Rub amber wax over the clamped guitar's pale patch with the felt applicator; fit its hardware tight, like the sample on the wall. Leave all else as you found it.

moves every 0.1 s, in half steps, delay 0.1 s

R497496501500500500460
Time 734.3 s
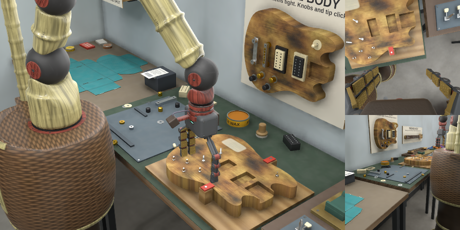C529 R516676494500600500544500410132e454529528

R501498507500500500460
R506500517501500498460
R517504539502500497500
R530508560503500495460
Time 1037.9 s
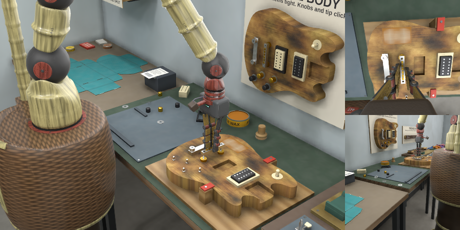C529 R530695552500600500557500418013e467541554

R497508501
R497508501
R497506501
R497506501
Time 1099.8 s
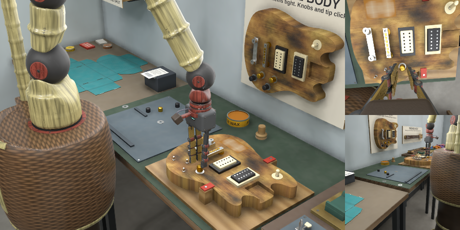C529 R518694531500600500554500416028e460538544

hold
hold
hold
hold
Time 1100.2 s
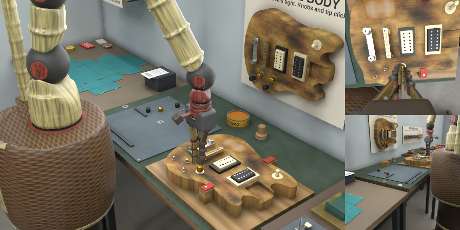C529 R518694531500600500554500416000e460538544

hold
hold
hold
R499502502
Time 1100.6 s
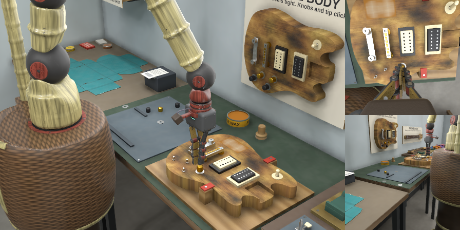C529 R518694531500600500554500416000e460538544

R499506502
R497510501
R497510501
R497512501
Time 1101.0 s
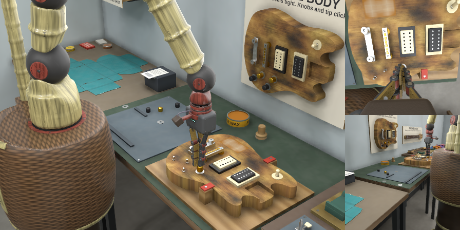C529 R518696532500600500554500416000e462539544

R497512501
R496516503
R497518501
hold
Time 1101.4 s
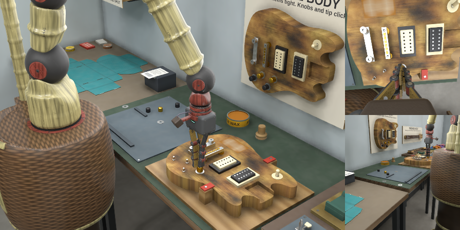C529 R518697531501600499554499416000e463540543

hold
R497514501
R497506501
R496494503
R494480506502498501530
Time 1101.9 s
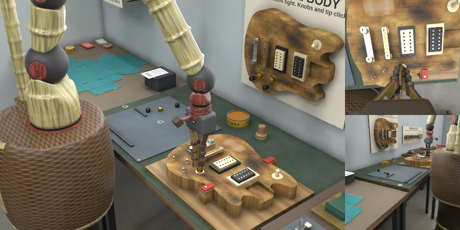C529 R518697531500600499554499416000e463540544

R489470519501496498500
R482466540501492498500
R472474571500484500500
R467484596500478500500
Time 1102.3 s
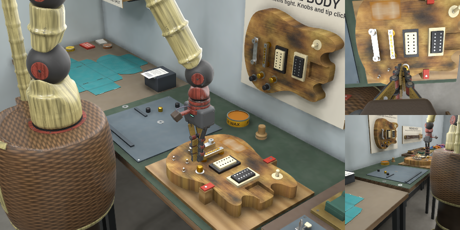C529 R517692536501600500557500418000e458537546

R462494614500476500500
R459498622501474498500
R457506622501472498500
R457512622501472498500
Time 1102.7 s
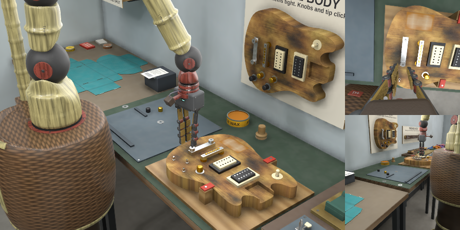C529 R511691556501600499569499427026e453533558

R457522622503472499500
R459528622503472499500
R458530621502472501500
R459530622502472501500
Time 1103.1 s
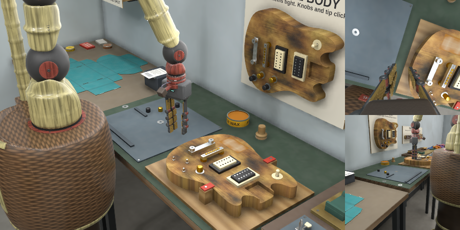C529 R502695583502600499582497443036e451535571

R459532619503474499500
R459534619503474499500
R460532620503472499500
R462532614503474499500
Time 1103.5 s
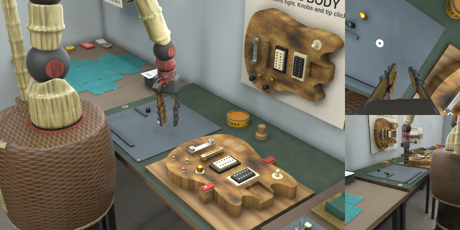C529 R494702609503600498592496460036e451540587

R467530596502478501500
R472526574502482501500
R484516546
R493510521503496499500
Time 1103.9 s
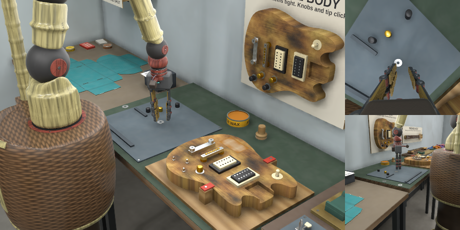C529 R486710634504600498598496479036e450547602

R497504505
R498500499502498501500
hold
hold
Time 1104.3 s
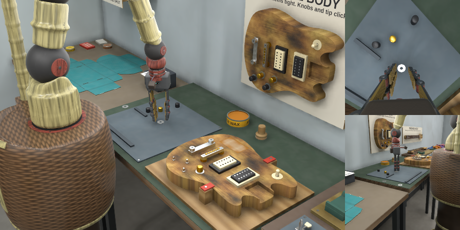C529 R485711637504600499598496481036e450548604

hold
hold
R500496496
hold
R500496496
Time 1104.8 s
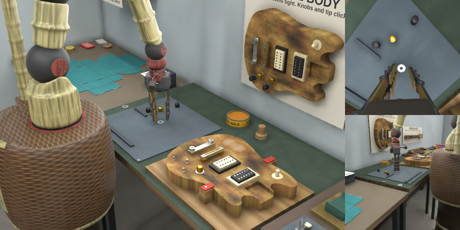C529 R485711637504600499598496482036e450548604

hold
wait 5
R499500497
R498504499
R498508499
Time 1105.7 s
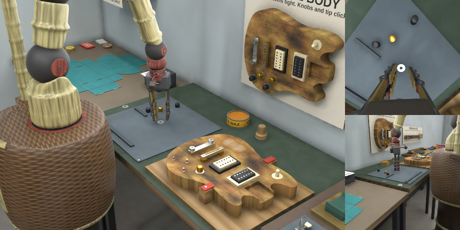C529 R485711637504600499598496481036e450548604

R498510499
R497512498
R497510498
R499506497
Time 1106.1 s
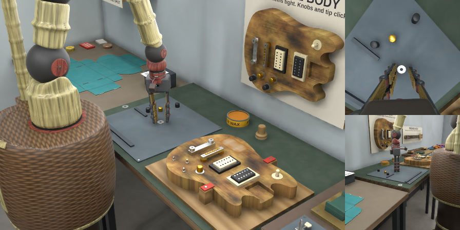C529 R485714637504600499598496481036e451550605

R501506498500502500500
R504508497
R509508496
R517508494
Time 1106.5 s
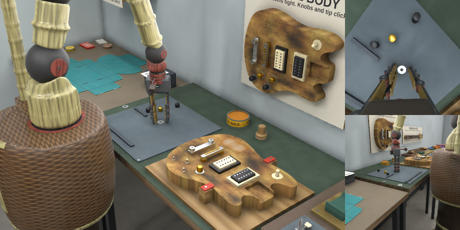C529 R485715637503600499598497481037e452551606

R527508492
R533506491
R533506491
R531506490
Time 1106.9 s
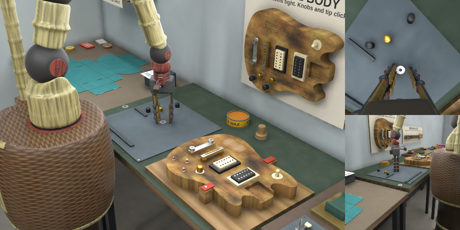C529 R489715636502600500598498481037e455552605

R529506489
R531506490
R531508490
R531508490
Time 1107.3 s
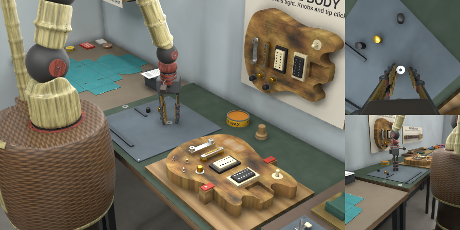C529 R496715635502600500598498481036e458553604

R531508490
R531506490
R531506490
R531508490
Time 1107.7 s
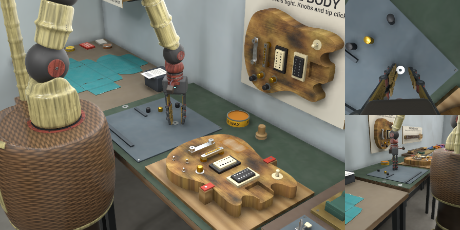C529 R502715634503600500598497481037e461554602

R530508492
R531508490
R531508490
R529510489
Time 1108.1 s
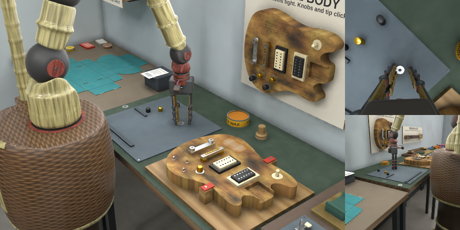C529 R508714633503600500598497481037e464555601

R529510489
R531510490
R531510490
R531510490
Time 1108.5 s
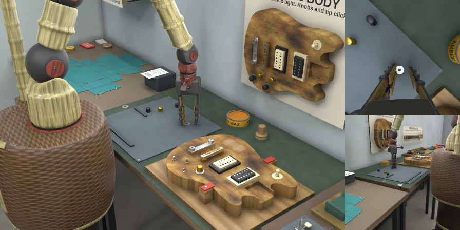C529 R514714632502600500598498481037e467557600

R529510489
R529510489
R531510490
R531510490
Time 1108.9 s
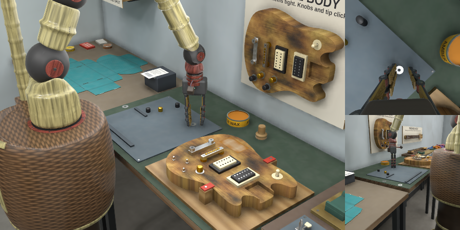C529 R521714631502600500598498481037e470558599

R529510489
R529510489
R531510490
R531510490
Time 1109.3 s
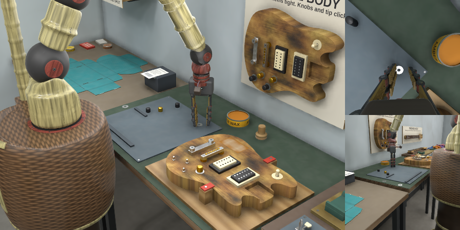C529 R527714629502600500598498481037e473560598

R529510489
R529510489
R528510491
R528510491500502496500
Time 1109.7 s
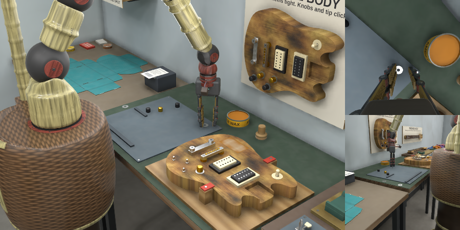C529 R533714628502600500598498481037e476562597

R526510490500506496500
R524510490500516496500
R517510491497526496500
R512510491497532496500
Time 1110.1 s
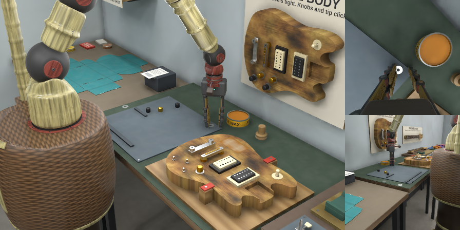C529 R538714627502600500597498477037e479563596

R510510490499536497500
R510510490500538496500
R509510489498540495500
R506510490497540496500
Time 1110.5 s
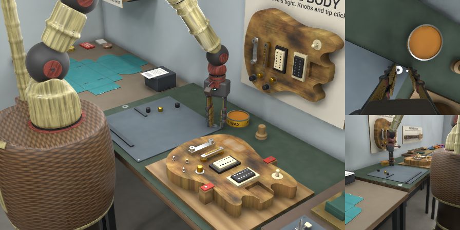C529 R541714626502600499588498452037e480564595

R507510488499538497500
R507510488499538497500
R508510486497536496500
R507510483497530498500
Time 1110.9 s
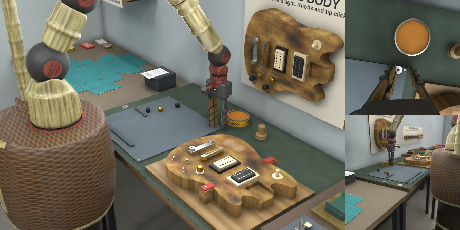C529 R542714624502600499571498429037e481565595

R509510480497524498500
R510510478497514498500
R508510477498506499500
R507510479
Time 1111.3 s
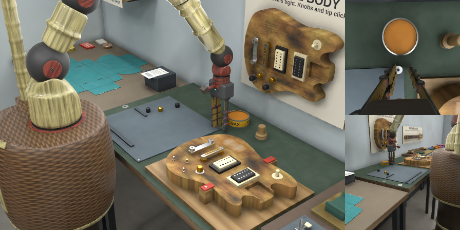C529 R544714622502600498558497419037e482565594

R504510481
R502510485
R500510488
R499508490497500498500
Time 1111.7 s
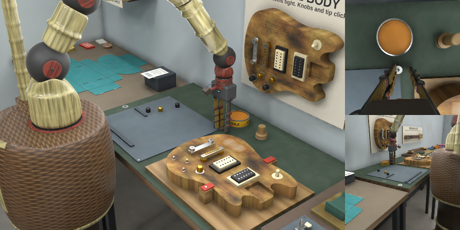C529 R546714620502600498557498418037e483565592

R498504492
R495498493
R494492494
R494486499
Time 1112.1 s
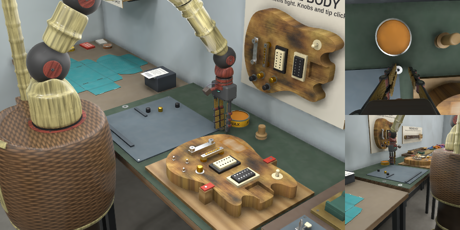C529 R546714619502600498557497418036e482565592

R493480505
R493480505
R496486503
hold
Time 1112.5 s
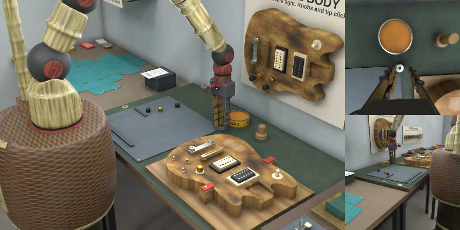C529 R545712620502600497557496418036e481563592

R498498499
hold
hold
hold
